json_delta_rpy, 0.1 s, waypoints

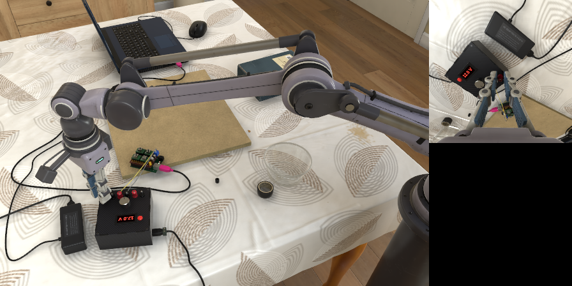R 655 157 82, 0 0 -100, 95 -31 0, 14. Camera 242 555 715, 26 -68 -69, -93 -36 -1

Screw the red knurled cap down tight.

{"arm": {"position": {"x": 4.3, "y": -3.1, "z": 0.2}, "rotation": {"roll": 0.0, "pitch": 0.0, "yaw": -42.4}, "grip": 0.08}}
